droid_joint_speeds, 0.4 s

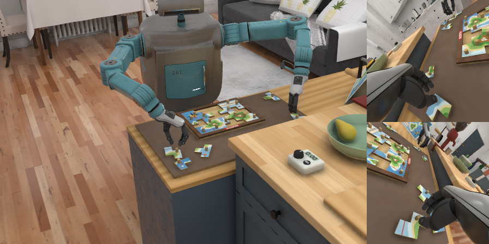R joints 106 26 -90 51 117 -64 -51, 691 -149 68, 0 0 -100, 34 94 0, 18, tips 15 30 125, 23 63 125, 6 63 125. L joints 129 74 -118 99 101 -46 -10, 574 374 69, 0 0 -100, -86 51 0, 18, tips 15 -30 124, 24 -63 125, 6 -63 125. Torso joints 151. Base. Camera 2191 -370 968, -87 15 -48, 20 98 -6

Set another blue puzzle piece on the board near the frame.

[-0.05, 0.00, 0.00, -0.01, -0.01, 0.03, -0.03, 0.82, 0.000, 0.000, 0.000, 0.000, 0.000, 0.000, 0.000, 0.000, 0.000, 0.13, -0.13, -0.12, 0.69, -0.56, 0.08, 0.89, 0.81, 0.000, 0.000, 0.000, 0.000, 0.000, 0.000, 0.000, 0.000, 0.000, 0.002, 0.000, 0.000, 0.000]
